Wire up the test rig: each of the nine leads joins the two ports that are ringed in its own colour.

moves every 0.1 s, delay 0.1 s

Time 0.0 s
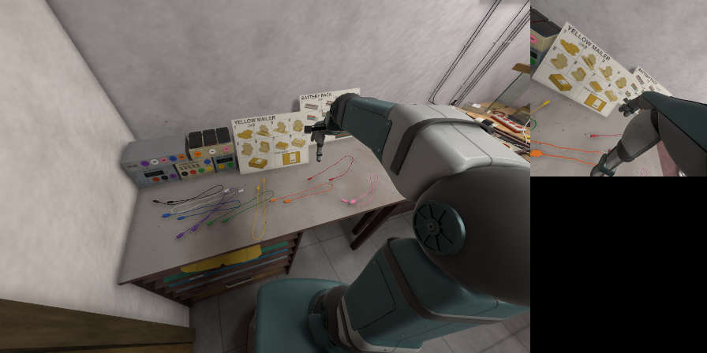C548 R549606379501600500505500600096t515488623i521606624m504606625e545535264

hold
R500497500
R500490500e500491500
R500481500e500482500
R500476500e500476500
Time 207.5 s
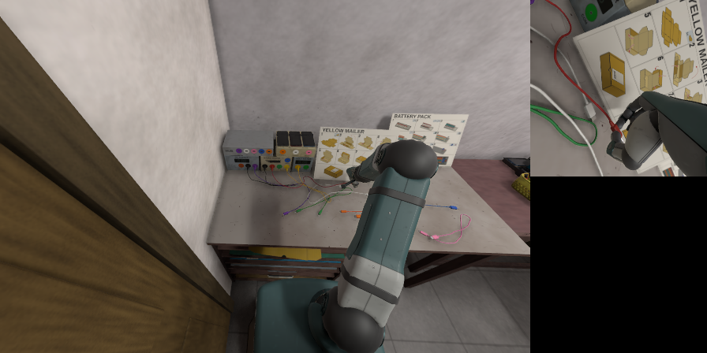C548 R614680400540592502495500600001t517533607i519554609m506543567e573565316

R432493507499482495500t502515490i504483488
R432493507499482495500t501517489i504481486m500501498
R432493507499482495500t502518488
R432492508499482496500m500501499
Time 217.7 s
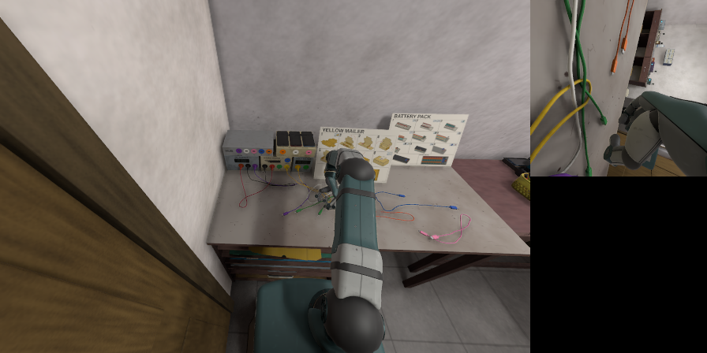C548 R567681367433563461554506416013t517527606i517567608m506543574e565596336

R506503496496505496500
hold
R499500500500500500500
hold
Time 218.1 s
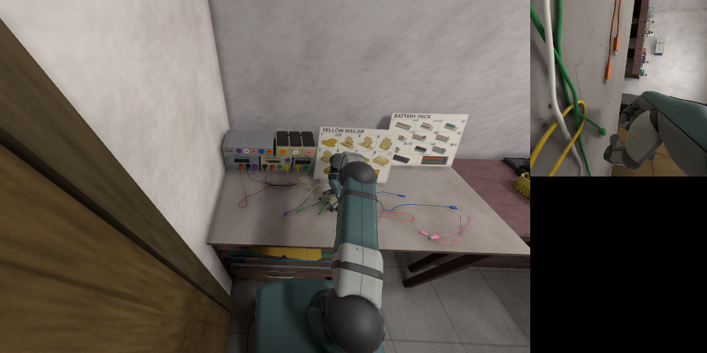C548 R571683364434565462546495411013t517527606i517567608m506543574e568599336

R499500500
R495501496500499500500
R490502490
R485505485500498500500
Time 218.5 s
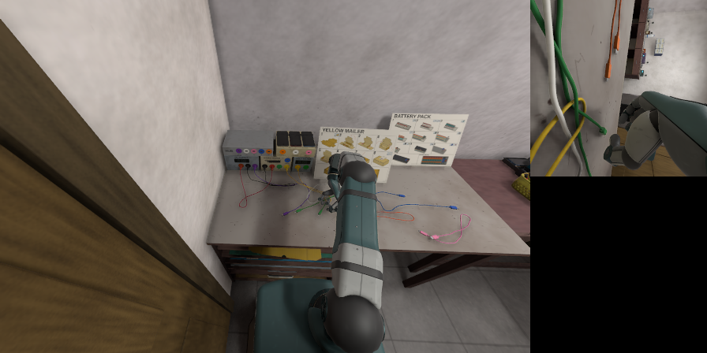C548 R570684363435565461547495412013t517527606i517567608m506543574e568599336

R483507482500497500500
R482510482500497500500
R484511485500497500500
R494513496
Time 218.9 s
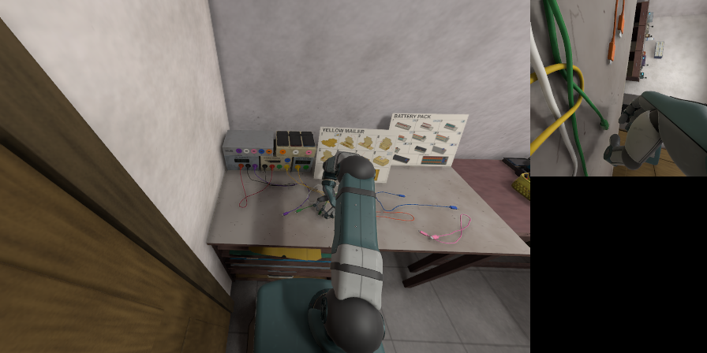C548 R563687356437565459551495414013t517527606i517567608m506543574e564593336

R504512508500501500500
R511508514
R511503513500502500500t501505500i501495500
R507501508
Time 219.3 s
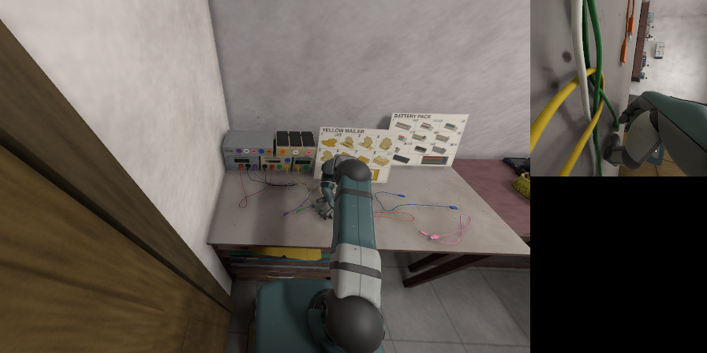C548 R564691359436565459550495414013t517527606i517567608m506543574e564598337

R503502504t500504500i500495500
Rt500502500i500495500
Ri500495500
R501500500t501501500i501495500
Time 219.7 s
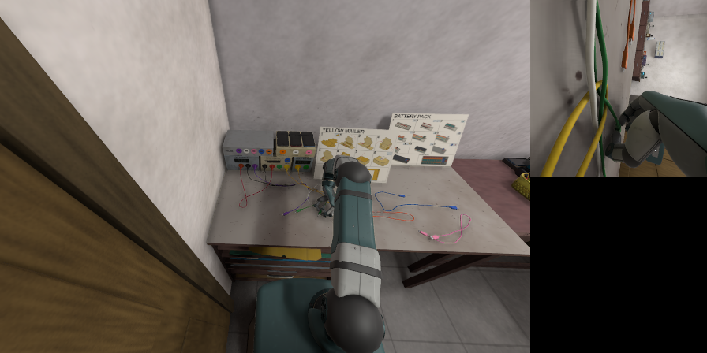C548 R566691361436565460549495413005t517532606i518561608m506543574e565601338

Rt501503500i501495500
Rt501504500i501495500
Rt501502499i500497498
Rt502509495i502491494m500500497
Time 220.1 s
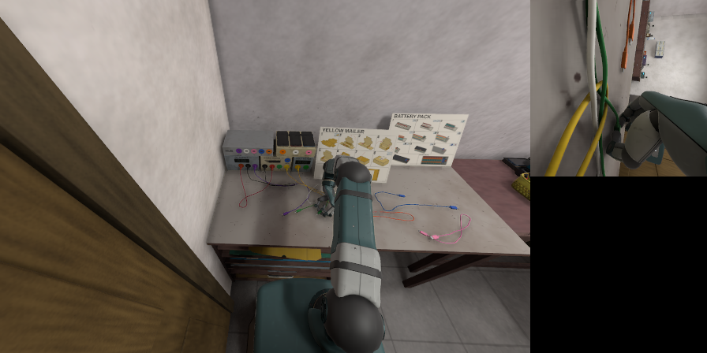C548 R566691361436565460549495413002t517534607i519557609m506543574e566601338

Rt502515491i503485489
Rt501512494i502488492m500500497
Rt501513493i502486491m500500497
R500494501501500501500t501515491i502484489m500500497
